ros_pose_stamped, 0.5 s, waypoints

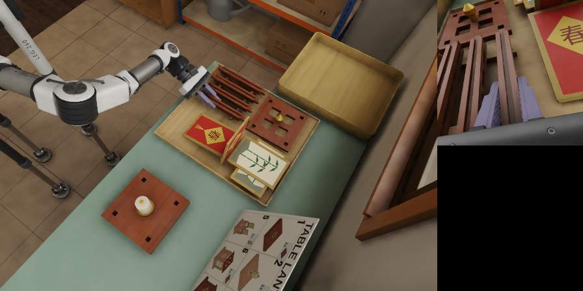R 627 559 28, 82 26 -50, 29 -96 -2, 22. Base. Camera 1081 175 875, -33 31 -89, 62 78 4
pose: {position: {x: 0.6275, y: 0.5593, z: 0.0277}, orientation: {x: -0.858, y: -0.125, z: -0.492, w: 0.081}}
gripper: {position: 0.0218}
base: {forward: 0.0000, left: 0.0000, turn_left: 0.000}

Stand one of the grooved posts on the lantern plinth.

pose: {position: {x: 0.6284, y: 0.5566, z: 0.0563}, orientation: {x: -0.858, y: -0.130, z: -0.490, w: 0.078}}
gripper: {position: 0.0000}
